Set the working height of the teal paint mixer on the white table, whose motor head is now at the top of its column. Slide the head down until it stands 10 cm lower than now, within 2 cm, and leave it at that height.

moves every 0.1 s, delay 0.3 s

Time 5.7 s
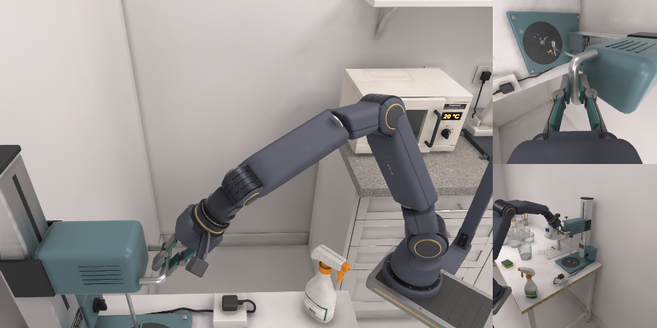C534 R462641372438578499422438498014e561583410

R501499500
R507491501
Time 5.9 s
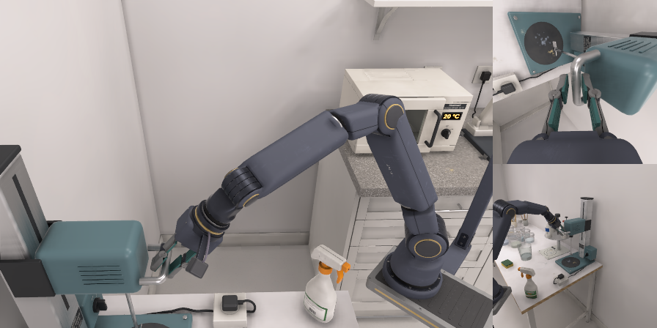C534 R463641372438579499421438498026e561583410

R515481501
R523470501
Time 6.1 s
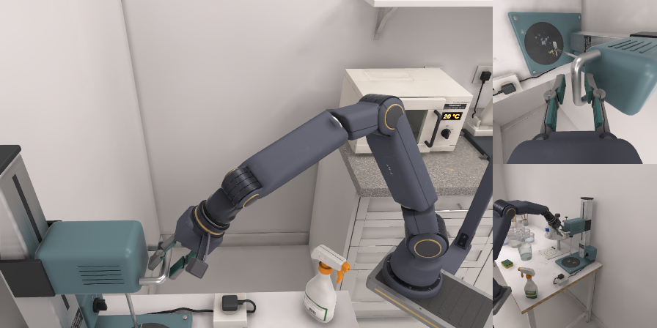C534 R463642372438579499421438498032e561583410

R529462501
R532459500
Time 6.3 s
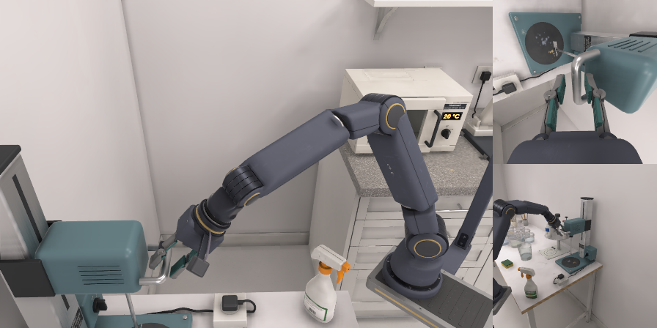C534 R464640372438579498421438498032e563582410

R531461500
R526468501
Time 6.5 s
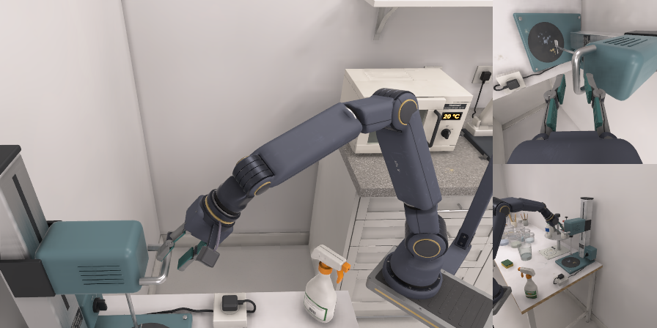C534 R469634372438579498421438498032e568580410

R519476501
R510487500
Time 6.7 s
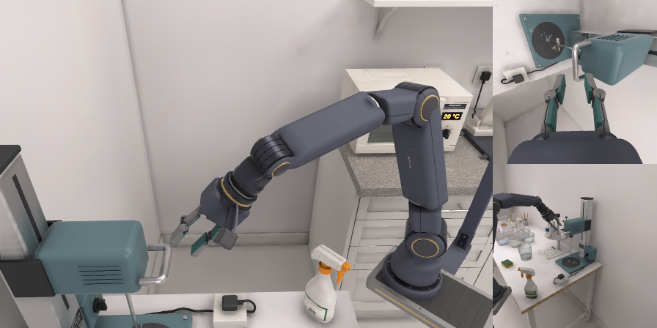C534 R477622372438578498422438499032e581576407

hold
hold
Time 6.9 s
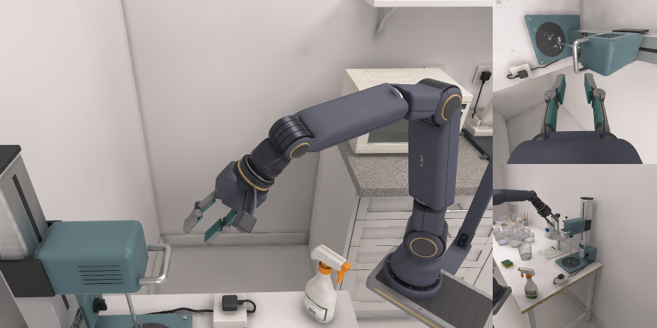C534 R482617372438578498422438499032e584575406

hold
hold
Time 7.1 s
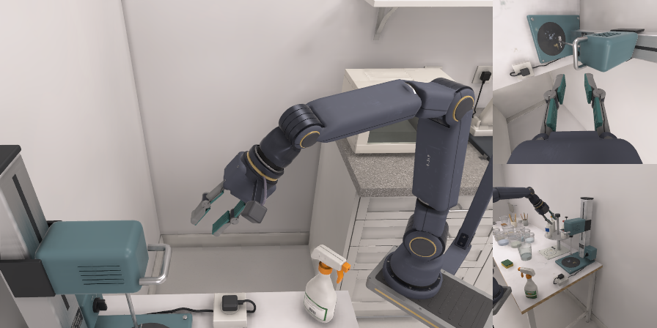C534 R484614372438579498422438498032e587574404

hold
hold
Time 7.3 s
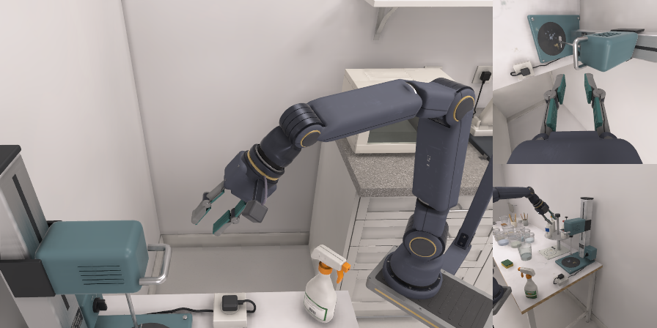C534 R484614372438579498421438498032e587574404

hold
hold
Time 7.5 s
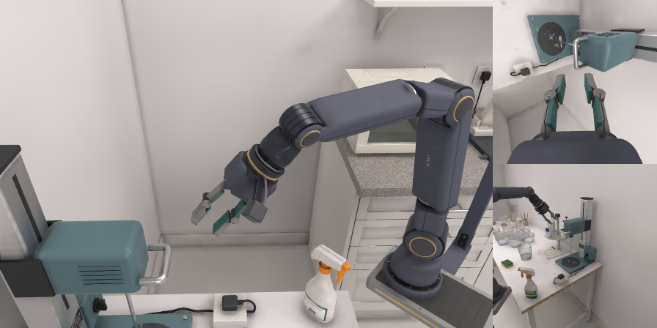C534 R484614372438579498421438498032e587574405

hold
hold
